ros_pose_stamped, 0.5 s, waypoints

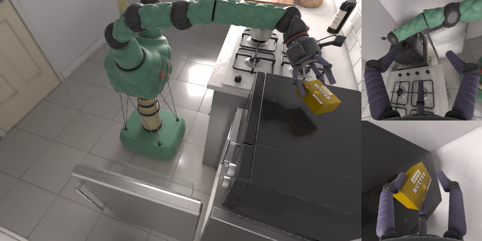R 844 -371 1208, 54 -74 -39, 23 -32 92, 74. L 468 72 1374, 21 -89 -41, -97 -23 0, 102. Camera 612 -913 1613, -22 58 -79, 94 34 -1
right_pose: {position: {x: 0.8436, y: -0.3705, z: 1.2082}, orientation: {x: 0.793, y: 0.259, z: 0.169, w: 0.524}}
right_gripper: {position: 0.0736}
left_pose: {position: {x: 0.4684, y: 0.0716, z: 1.3745}, orientation: {x: 0.658, y: -0.519, z: 0.427, w: 0.339}}
left_gripper: {position: 0.1020}

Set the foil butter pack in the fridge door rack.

right_pose: {position: {x: 0.6616, y: -0.4442, z: 1.2162}, orientation: {x: 0.813, y: 0.292, z: 0.128, w: 0.487}}
right_gripper: {position: 0.0342}
left_pose: {position: {x: 0.4687, y: 0.0711, z: 1.3744}, orientation: {x: 0.658, y: -0.520, z: 0.427, w: 0.339}}
